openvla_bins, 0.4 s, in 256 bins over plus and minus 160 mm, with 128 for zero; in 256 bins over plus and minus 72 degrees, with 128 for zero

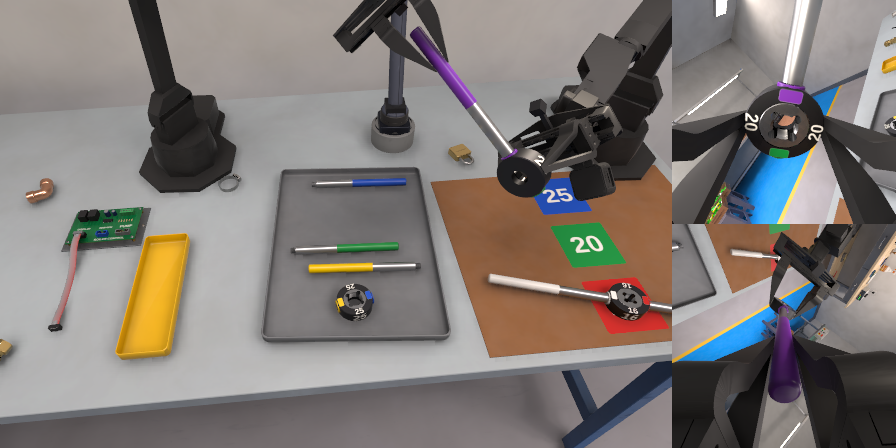R 121 -199 526, 64 77 7, 72 -56 -39, 15. L 238 -63 548, -65 57 -50, -51 16 85, 59. Camera 647, -2 -66 -75

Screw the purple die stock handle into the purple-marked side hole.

127 129 130 184 194 136 21 128 128 128 128 128 128 191
